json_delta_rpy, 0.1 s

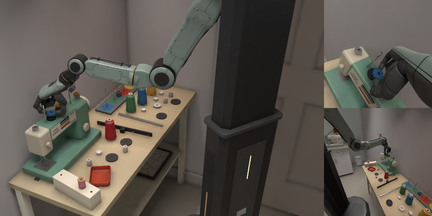R 458 532 235, 2 5 -100, 48 88 5, 18, tips 23 31 129, 23 82 131, 8 54 76, -13 52 68. Base. Camera -918 764 1102, 74 -41 -54, -48 -88 0

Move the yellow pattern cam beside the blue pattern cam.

{"arm": {"position": {"x": -0.1, "y": 0.3, "z": -1.4}, "grip": 0.03, "thumb": {"thumb_x": 0.0, "thumb_y": -4.0, "thumb_z": 1.0}, "index": {"index_x": -1.0, "index_y": 4.0, "index_z": 2.0}}}
